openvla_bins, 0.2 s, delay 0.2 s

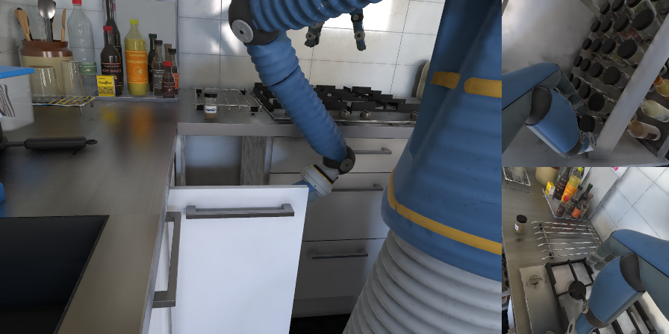R 283 -422 1148, -6 93 37, -81 -26 53, 154, tips 26 -17 196, 37 167 198, 7 168 200, -22 168 194. L 55 235 935, -14 99 1, 98 14 -17, 25, tips 25 -41 198, 27 -113 199, 11 -72 102, -19 -69 90. Camera 652, 6 -93 -37

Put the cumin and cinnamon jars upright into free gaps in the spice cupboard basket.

128 128 128 128 128 128 255 128 128 128 128 128 128 128 128 128 128 128 128 128 128 128 128 128 128 49 128 128 128 128 127 128 128 128 128 128 128 128
